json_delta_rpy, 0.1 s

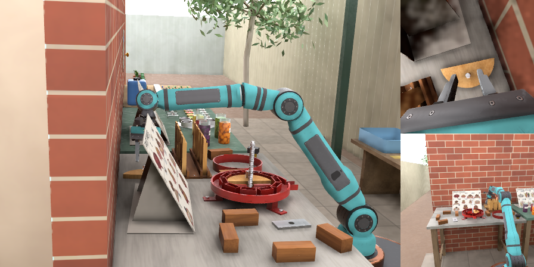R 971 -38 71, 7 36 -93, 98 -21 0, 44. Camera 1168 1720 594, -22 -95 -23, -98 22 4

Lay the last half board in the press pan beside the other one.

{}
